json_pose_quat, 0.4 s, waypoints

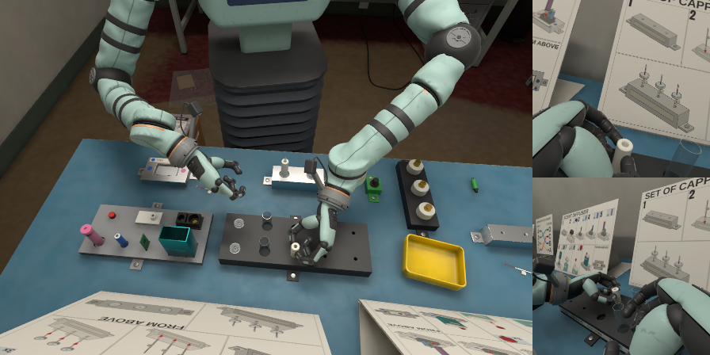R 450 -99 108, -8 83 -56, 100 10 1, 18, tips 13 18 91, 14 61 91, 5 37 63. L 586 -20 48, 18 -81 -55, -98 -22 0, 6, tips 14 -25 90, 15 -51 91, 5 -36 61. Camera 818 -95 618, -59 7 -81, 12 99 -1
{"right": {"position": [0.450, -0.099, 0.108], "rotation": [0.346, -0.592, -0.655, -0.317], "gripper": 0.018, "thumb": [0.013, 0.018, 0.091], "index": [0.014, 0.061, 0.091], "middle": [0.005, 0.037, 0.063]}, "left": {"position": [0.586, -0.020, 0.048], "rotation": [0.296, 0.688, -0.551, 0.369], "gripper": 0.006, "thumb": [0.014, -0.025, 0.090], "index": [0.015, -0.051, 0.091], "middle": [0.005, -0.036, 0.061]}}

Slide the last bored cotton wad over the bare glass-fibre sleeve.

{"right": {"thumb": [0.014, 0.018, 0.091], "middle": [0.005, 0.036, 0.062]}, "left": {"position": [0.581, -0.019, 0.063], "gripper": 0.005, "thumb": [0.014, -0.026, 0.090], "index": [0.015, -0.050, 0.091]}}
